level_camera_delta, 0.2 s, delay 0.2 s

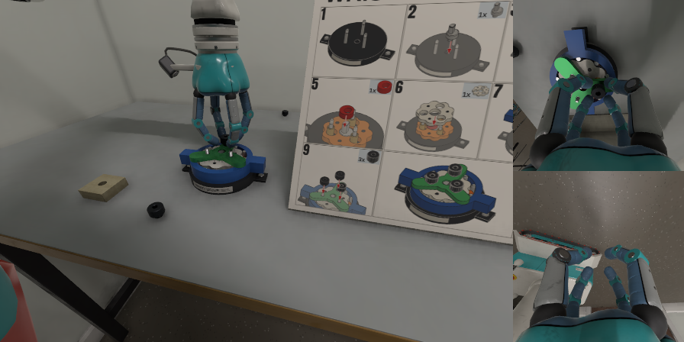R 210 570 -512, -1 100 -1, -87 -1 -49, 30, tips 0 -22 123, 21 0 123, 0 22 123, -21 0 123. L -54 137 308, 0 100 0, -48 0 87, 27, tips 0 20 123, 20 0 123, 0 -20 123, -20 0 123. Base. Head 34 34. Camera 1021, 0 57 82, 100 0 0

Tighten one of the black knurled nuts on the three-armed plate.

R500500500500500500500t500500500i500500500m500500501r500500500 L500500500500495500491t500495500i495500500m500504500r505500500 B500500500 E500500
